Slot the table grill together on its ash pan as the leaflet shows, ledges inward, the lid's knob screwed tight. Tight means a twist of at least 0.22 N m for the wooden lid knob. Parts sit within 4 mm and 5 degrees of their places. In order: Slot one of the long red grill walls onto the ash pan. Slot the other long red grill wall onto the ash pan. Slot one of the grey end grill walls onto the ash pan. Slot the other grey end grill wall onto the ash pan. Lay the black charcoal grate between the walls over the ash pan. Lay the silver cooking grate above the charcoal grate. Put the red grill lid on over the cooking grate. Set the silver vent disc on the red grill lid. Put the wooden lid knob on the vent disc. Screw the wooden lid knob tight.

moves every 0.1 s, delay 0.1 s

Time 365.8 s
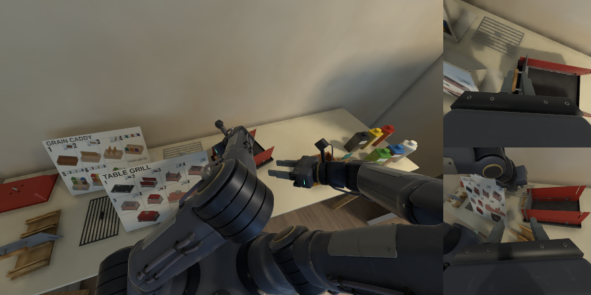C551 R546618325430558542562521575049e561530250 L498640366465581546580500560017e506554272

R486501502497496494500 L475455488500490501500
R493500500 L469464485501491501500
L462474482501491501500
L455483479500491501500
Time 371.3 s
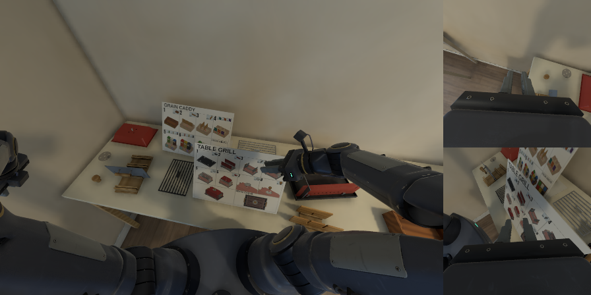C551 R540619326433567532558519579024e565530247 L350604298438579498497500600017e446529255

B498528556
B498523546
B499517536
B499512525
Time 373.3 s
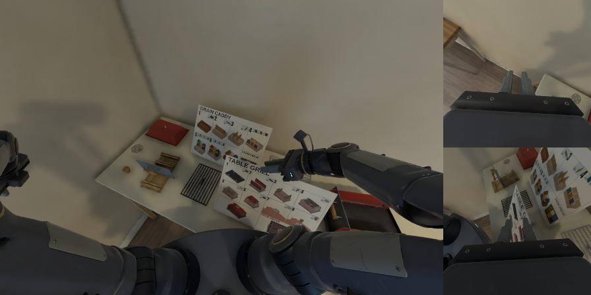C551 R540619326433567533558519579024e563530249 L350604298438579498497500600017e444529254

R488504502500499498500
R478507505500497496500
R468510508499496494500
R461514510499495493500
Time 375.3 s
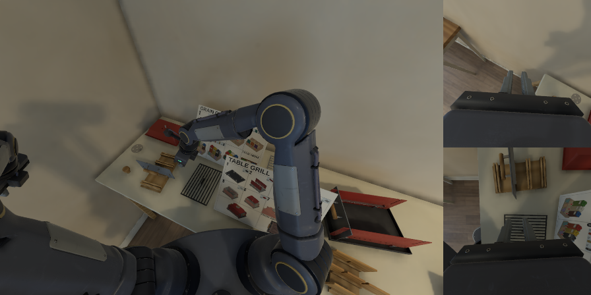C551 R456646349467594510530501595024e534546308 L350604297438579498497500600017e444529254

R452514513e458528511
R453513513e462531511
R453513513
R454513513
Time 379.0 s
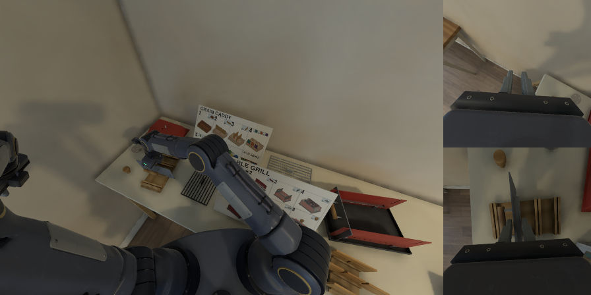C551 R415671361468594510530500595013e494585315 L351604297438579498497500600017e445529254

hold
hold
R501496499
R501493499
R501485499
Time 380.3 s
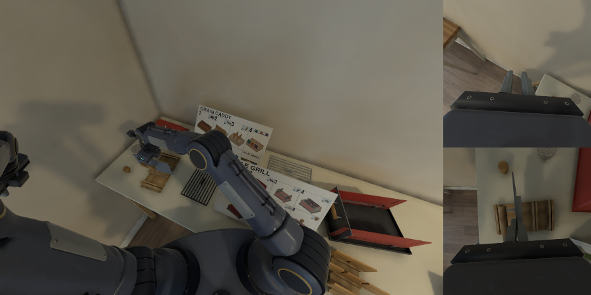C551 R415660361468594510530500595002e496579313 L351604297438579498497500600017e445529253

R501492500
R503485500
R509476500500499501500
R518470499501498500500e517478502
R530466501501497499500
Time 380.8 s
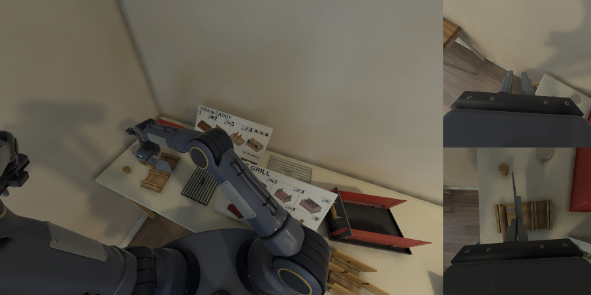C551 R416655361467594510529500596002e498576313 L351604297438579498497500600017e445529253

R538467501502496499500
R544469502502495499500
R548471502502495498500
R549471502502495498500
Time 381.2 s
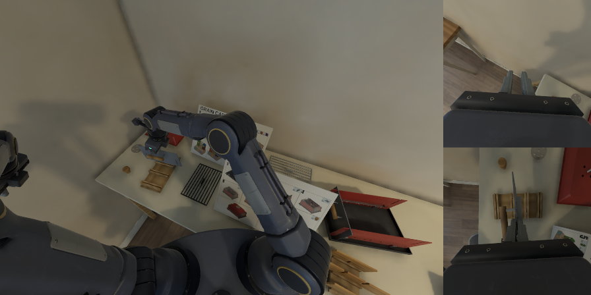C551 R431641362468594511524497597002e511561312 L351604297438579498497500600017e445529253

R549471501502495498500
R550472500502495499500
R549474498501495499500
R550475496500494500500
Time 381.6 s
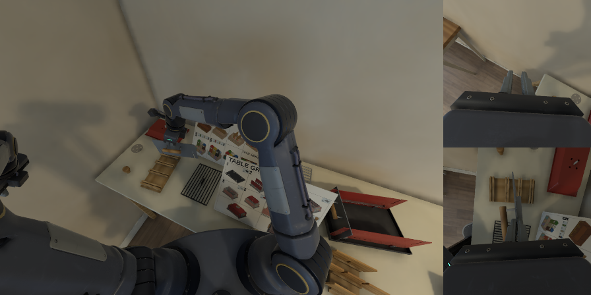C551 R452630363470595512516493598002e528549309 L350604297438579498497500600017e445529253

R551476493499493501500
R550478492499493501500e544486489
R551478491499494501500e543488486
R551478491499494501500
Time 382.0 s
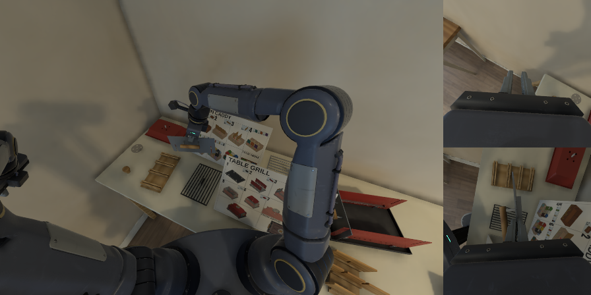C551 R473620361468594508507494600002e546542304 L350604297438579498497500600017e444529253

R552478491499493501500
R552478491499493501500
R551479491499493501500
R550478491499493502500
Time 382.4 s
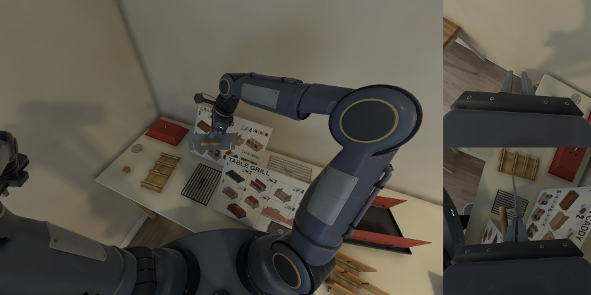C551 R495611357466594504497495600002e562537295 L350604297438579498497500600017e444529253

R549479491499493502500
R550478492499494501500
R550478492499494501500
R551478491500493502500
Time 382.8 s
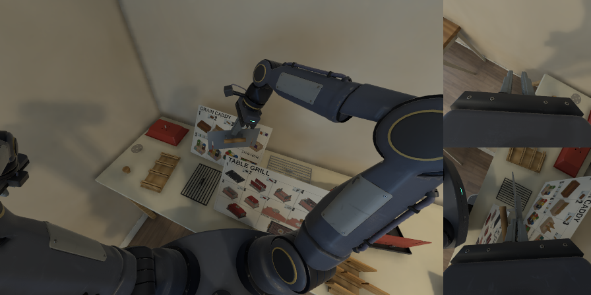C551 R516603354464593499487496599002e572535285 L350604297438579498497500600017e444529254

R552479491500493502500
R550479491499493501500
R551478492499493501500
R551481489500492501500
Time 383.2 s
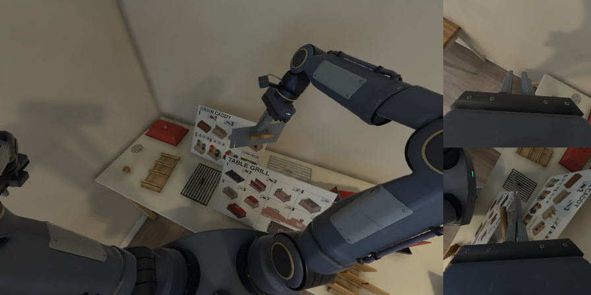C551 R538594350462592495477496597002e577535277 L350604297438579498497500600017e444529254

R550486486500489501500
R550492482501486500500
R549497478502483500500
R550501474502480500500
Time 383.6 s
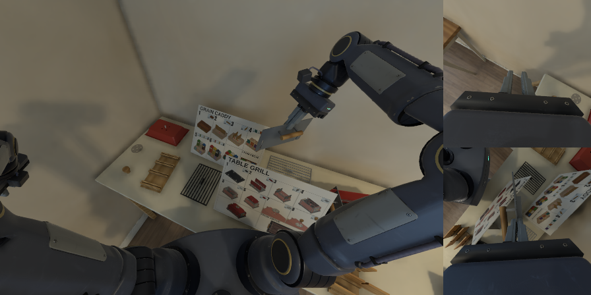C551 R559589345462592489462495592002e579535272 L350604297438579498497500600017e444529254

R548504472502479500500
R548505472502478499500
R549505471503478499500
R550506472503478499500
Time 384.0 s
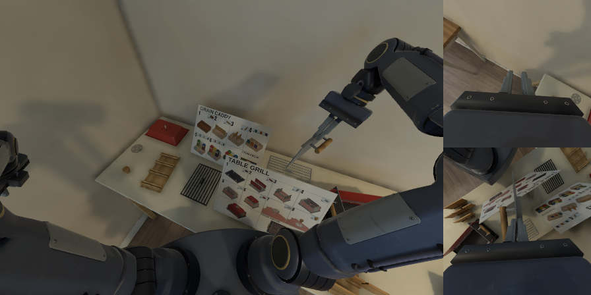C551 R580590334467593482435492576002e580534268 L350604297438579498497500600017e444529254

R549506472503478499500
R549505473502478498500
R550505472502478498500
R549506473503479499500
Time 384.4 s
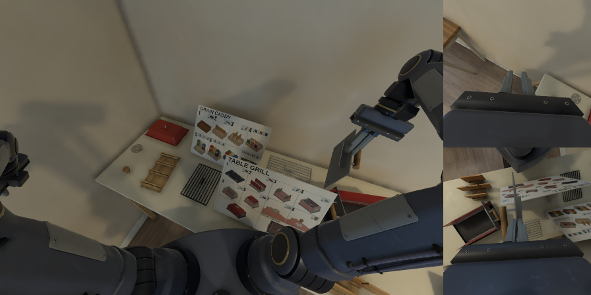C551 R602593322476594477414490550002e580534266 L350604298438578498497500600017e444529254

R550507473503480499500
R548510477502484498500
R548514480500487498500
R547519484499493498500
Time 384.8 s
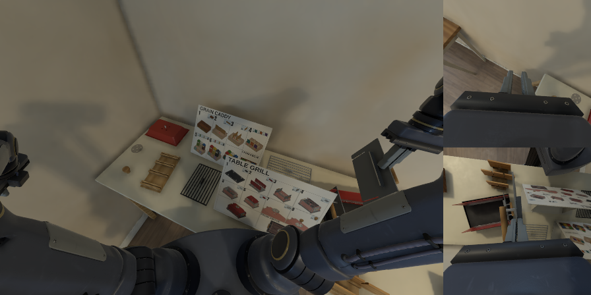C551 R623598311484595475403490523002e581535267 L350604298438579498497500600017e444529254

R547523486499497498500
R547525488499499497500
R547526488498500497500
R545526489498500498500
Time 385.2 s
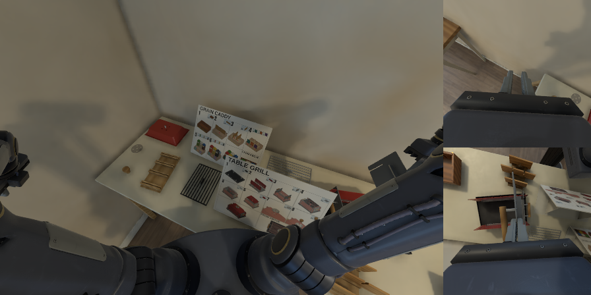C551 R644608305488595473402492516002e587539276 L350604298438579498497500600017e443529254

R546527489498500498500
R545526489498500497500
R546526488498500497500
R546526489498500498500
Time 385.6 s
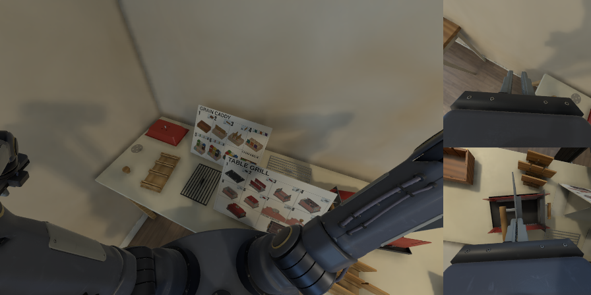C551 R663620300491595470401495516002e599549286 L350604298438579498497500600017e443529254

R545527489498500498500
R540524490
R535520491499500498500
R525513493499500498500
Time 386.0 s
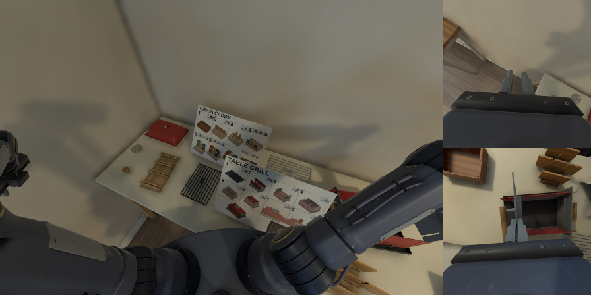C551 R682631296493594467401498516002e612566290 L350604298438578498497500600017e443529254

R514507497
R506502499
hold
R499498499500501499500
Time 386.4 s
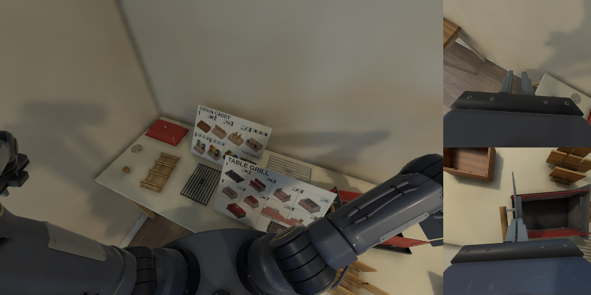C551 R690636294494594467401499516002e619576290 L350604297438578498497500600017e443529254

hold
R499497499
hold
R498498499
R498499499
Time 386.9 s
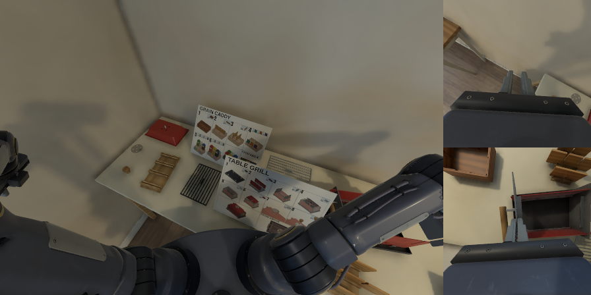C551 R690636294494594467401500517002e619576290 L350604298438578498497500600017e443529254

R497501498
R497503498
R497504498
R497505498
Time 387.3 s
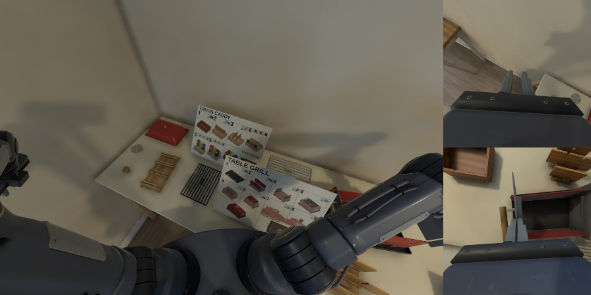C551 R690638294494594467401500517002e618575291 L350604298438578498497500600017e443529254

R498507499
R499509499
R499512499
R499514499
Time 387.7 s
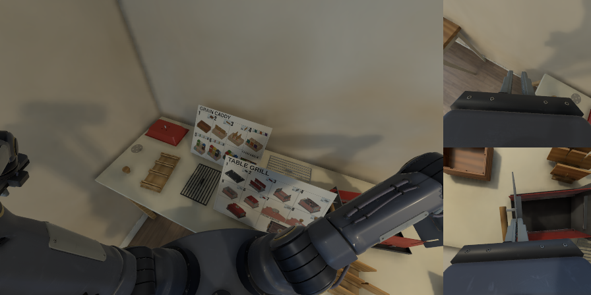C551 R689642294494594467401500517002e618575291 L350604298438578498497500600017e443529254

R499517499
R499519499
R499520499
R499520499
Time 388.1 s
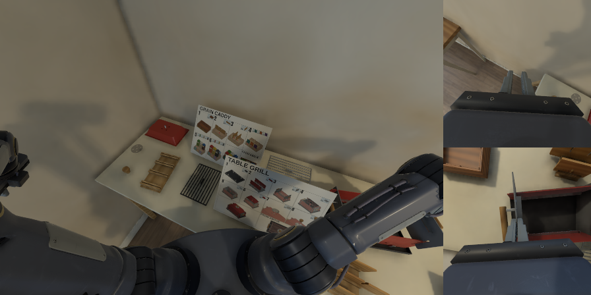C551 R689650294494594467401500517002e619577292 L350604298438578498497500600017e443529254

R499519499
R499519499
R499518499
R499515499
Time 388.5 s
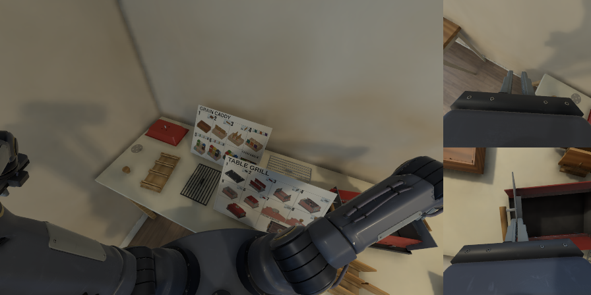C551 R689660294494594467401500517002e620581293 L350604298438578498497500600017e443529254

R499512499
R499508499
R499504499
R499502499
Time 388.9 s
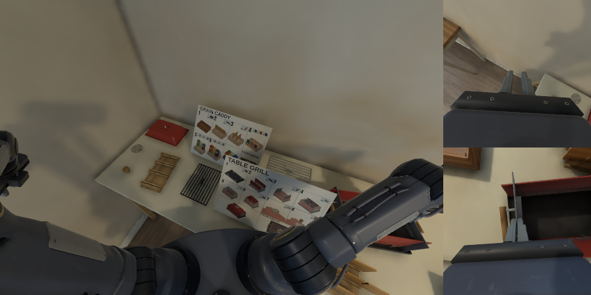C551 R689666293494594467401500517002e621584293 L350604298438578498497500600017e443529254

hold
hold
R499501499500501500515
hold
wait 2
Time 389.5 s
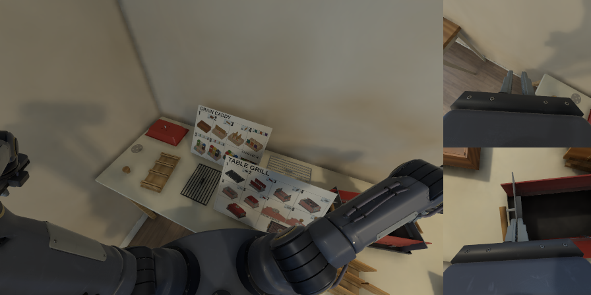C551 R689667293494594466401500517002e622585293 L350604298438578498497500600017e444529254

R499500499
hold
hold
hold
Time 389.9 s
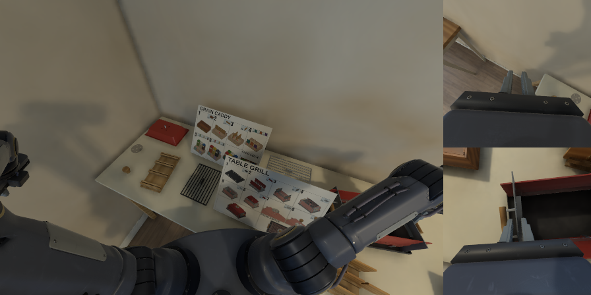C551 R689667293494594466402500517017e622585293 L350604298438578498497500600017e443529254

hold
hold
R498499499
R497499499
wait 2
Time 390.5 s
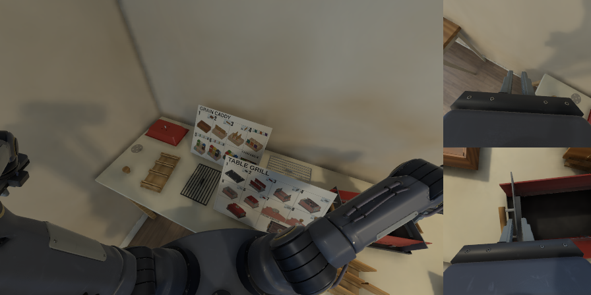C551 R689667293494594466402500517017e622584293 L350604298438578498497500600017e443529254

hold
R498494499
R496487500500500500503
R490478503500500499500
R481473505501500499504
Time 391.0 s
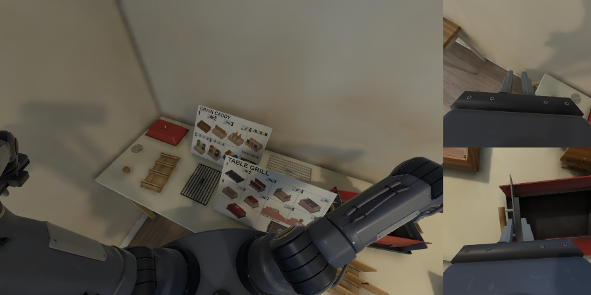C551 R687664294494594466402500517017e621582293 L350604298438578498497500600017e443529254

R469471509501500499500
R460470512501499498500
R455474514501497498500
R452477516501495499500
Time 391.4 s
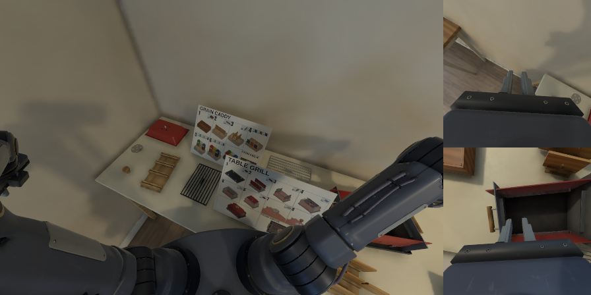C551 R674652298497595468401503516021e611565294 L350604298438578498497500600017e443529254

R452481517499491499500
R451484520498487499500
R451488521497484500500
R452489521496482500503
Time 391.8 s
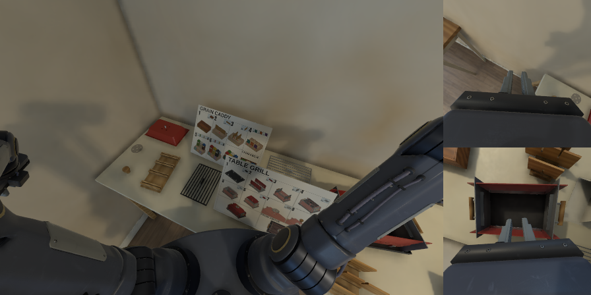C551 R653644307504594467400505500021e596549290 L350604298438578498497500600017e444529254

R452490522496481500500
R451490522497481500500
R452490522497481500500
R451490523496481500500
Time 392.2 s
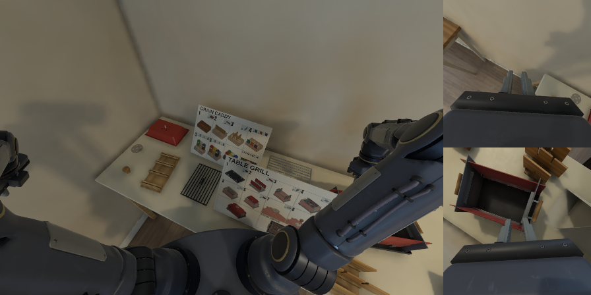C551 R632640317515592464404505472024e586542286 L350604298438578498497500600017e444529254

R452490522496481500500
R452490522496481500500
R451490523497481500500
R453491523497481500500
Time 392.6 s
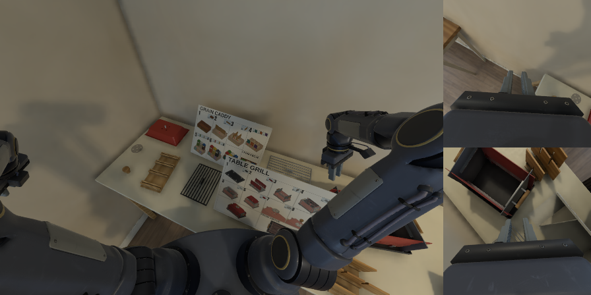C551 R611636327526590465417503445024e581538285 L350604298438578498497500600017e444529254

R453491522496481500500
R452491522496481500503
R450494522497481501500
R449498520498482502500
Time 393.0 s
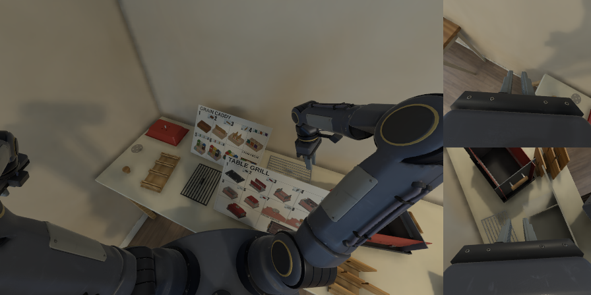C551 R590632337536588470436500423024e576538289 L350604298438578498497500600017e444529254

R449501517498482503500e490505518
R448503517497481503500
R449505516497482504500
R447506517498482504500
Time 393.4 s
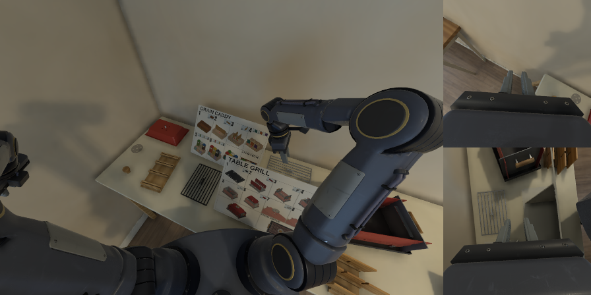C551 R567633345541588477460494408027e571540296 L350604297438578498497500600017e444529254

R447506516498482504500
R448505516498482504500
R447505516499481505500
R447505516500481505503
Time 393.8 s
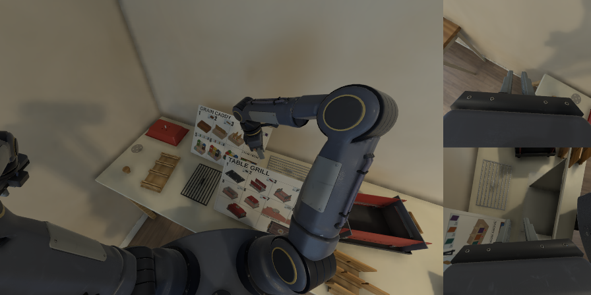C551 R544636353541590485487489401027e562544306 L350604297438579498497500600017e444529254

R447505516500482505500
R447506517500482505500
R447506517500481504500
R449507515501481504500
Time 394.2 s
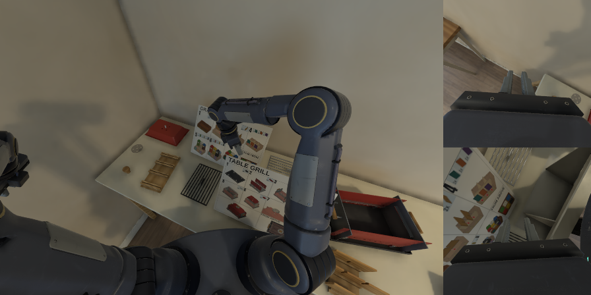C551 R521638360537593495516489402030e552549314 L350604297438579498497500600017e444529253

R451513510502481504500
R457520504503480503500
R465529496505479500500
R470536489507478499500
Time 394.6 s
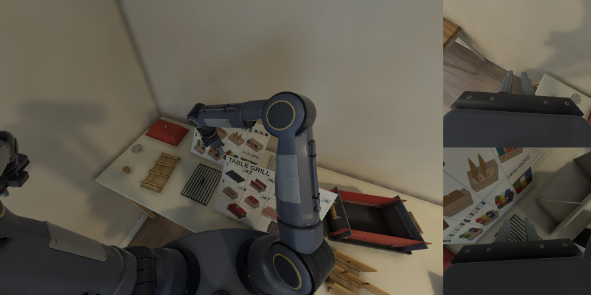C551 R500645364533594508544492411030e540555319 L350604297438579498497500600017e444529253

R473541484507477499500
R475543483507477498500
R475545482508476497500
R475543482507477497500
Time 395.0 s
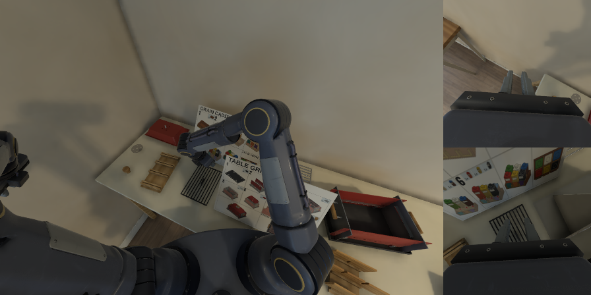C551 R488664358530591529572498431030e528559320 L350604297438579498497500600017e444529254

R477539483506479498500e468518499
R481532486505482498500e472518498
R486523489504487498500e478513497
R492513493503492499500
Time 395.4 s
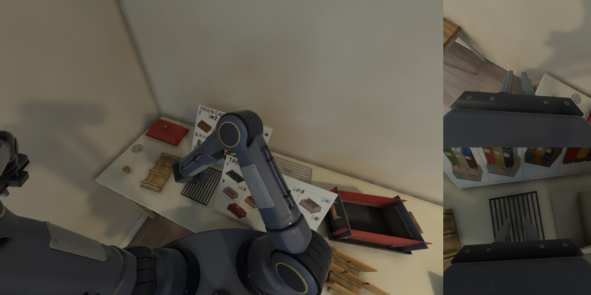C551 R479680351523587545589500455030e514566319 L350604297438579498497500600017e444529254

R497506497
hold
hold
hold
hold
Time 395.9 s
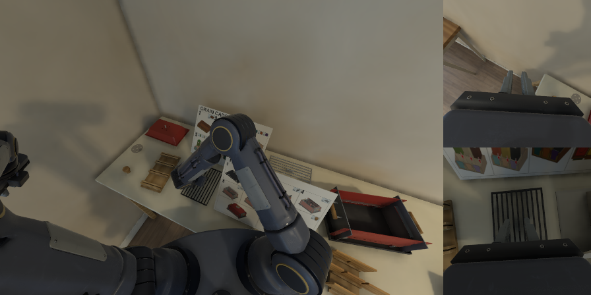C551 R477683350521586547591500459030e510569318 L350604297438579498497500600017e444529254

R502499499
R503499499
hold
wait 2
R501503499
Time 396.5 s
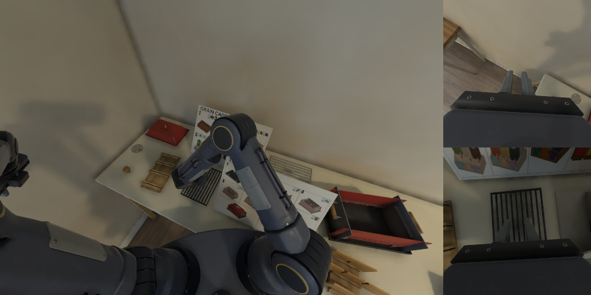C551 R477682350521586547591500459030e510568318 L350604297438579498497500600017e444529254

R501507499
R501514499
R501519499500500499500
R502519499
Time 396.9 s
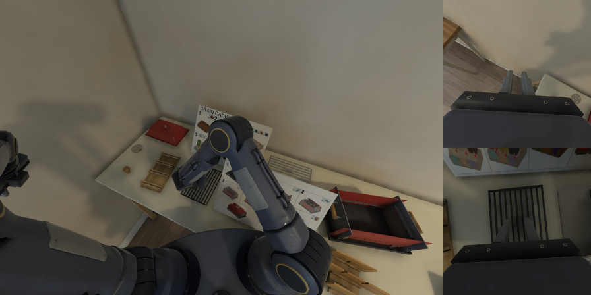C551 R477687350521586547591500459030e509571319 L350604297438579498497500600017e444529254

R502516499
R501510499
R500505499
R501502499
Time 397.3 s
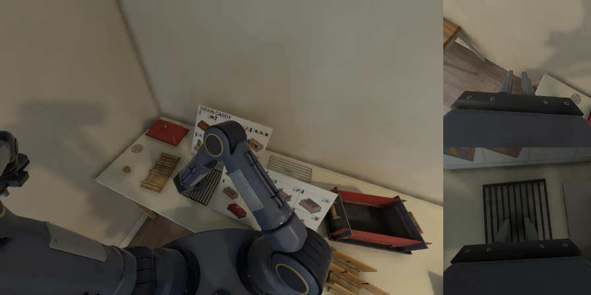C551 R478693350522585547591499459030e505576320 L350604297438579498497500600017e444529254

hold
hold
R501500499500500500470
hold
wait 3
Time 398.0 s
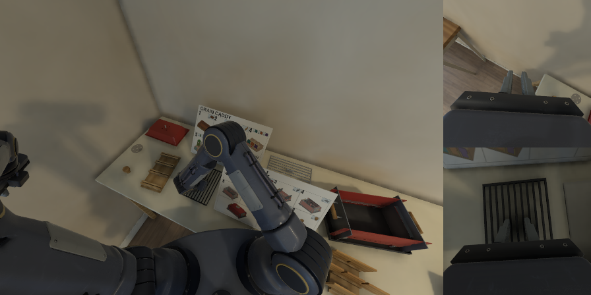C551 R478694350522585547591499459027e505576320 L350604297438579498497500600017e444529254

hold
R501499500
hold
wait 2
R502493500
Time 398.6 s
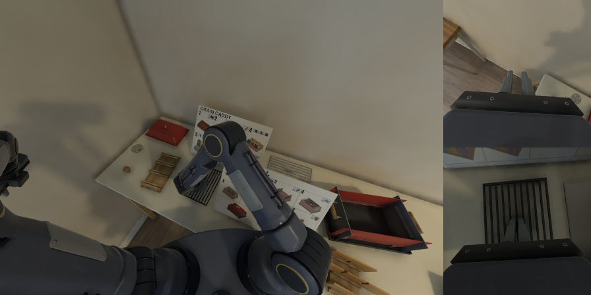C551 R478694350521585547591500459005e505576320 L350604297438579498497500600017e444529254

R502485500
R502473502500501500500
R503461504500502500500
R506452509500505500500
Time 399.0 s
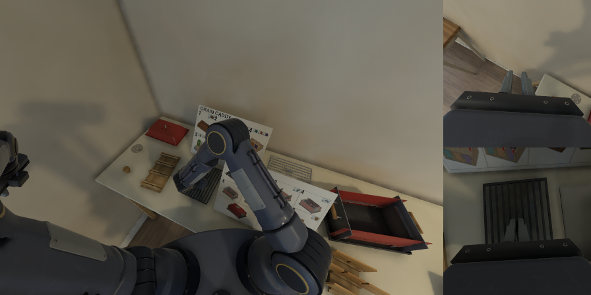C551 R478688350522586547591499459005e508572319 L350604297438579498497500600017e445529253

R509448513499507500500
R511446517499508500500
R512446518500508499500
R512448517500508499500
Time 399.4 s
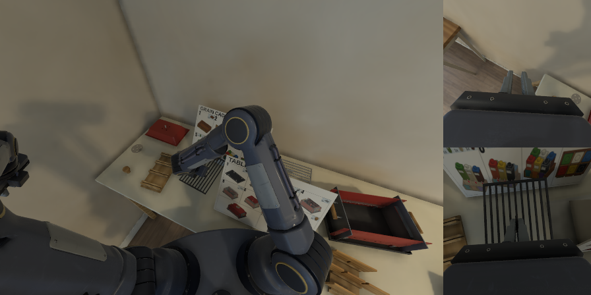C551 R481667356526586543587498450005e519560317 L350604297438579498497500600017e444529253

R511448518500508499500
R512448518500509499500e518489496
R513447518500509499500
R517451516500510499500
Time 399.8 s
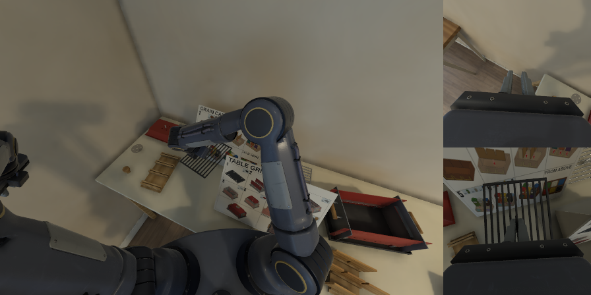C551 R486644364533586538580496440005e528553314 L350604297438579498497500600017e444529253

R522455513501512499500
R532462509501514499500
R542466506502517499500
R549472503502519499500
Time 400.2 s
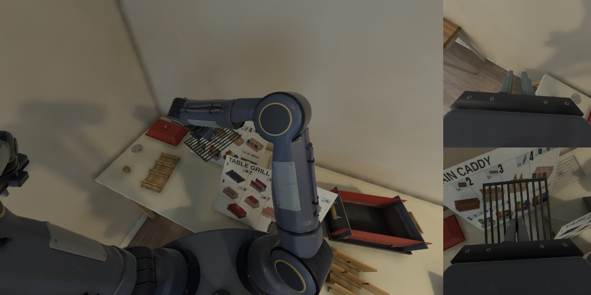C551 R496625370540586532568496426005e535549312 L350604297438579498497500600017e445529253

R553474501503521499500
R554475500503522499500
R553475500502521499500
R551479498502519499500
